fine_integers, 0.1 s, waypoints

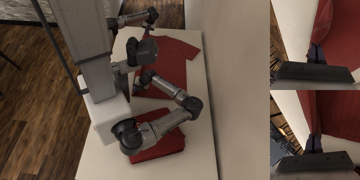R 238 176 868, -46 28 -84, 72 -44 -54, 3. L 517 579 963, -21 13 -97, 83 -51 -25, 3. Base. Camera -42 -516 1905, 21 54 -82, 91 -41 -3
23797,17554,86773,-22840,-12841,3704,350,51715,57864,96303,-25492,-14246,1792,338,0,0,0

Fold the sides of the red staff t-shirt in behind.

23160,18413,86784,-22542,-13330,3866,50,49252,60379,96309,-25187,-14665,1941,75,0,1,-362
